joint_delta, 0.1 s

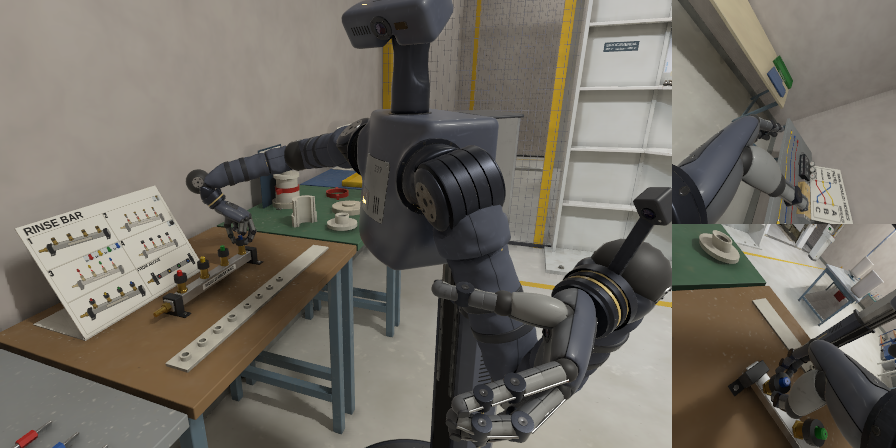R joints 55 70 -64 74 -89 115 17, 379 -534 93, 0 -2 -100, -97 24 -1, 24, tips 14 25 124, 24 64 125, 6 64 126, -10 42 56, -22 42 51. L joints -16 10 104 143 88 -85 85, 221 495 362, 95 -30 5, -29 -90 33, 96, tips 15 12 123, 21 -106 124, 4 -106 125, -13 -107 122, -28 -104 102. Torso joints 733. Base. Camera 385 766 575, -22 -92 -33, -97 25 -3

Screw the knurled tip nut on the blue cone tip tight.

R504522491436643433695485t502519494i498488496m500488495r500500501l500500500 L499504500501499500505500 T498 B500500500
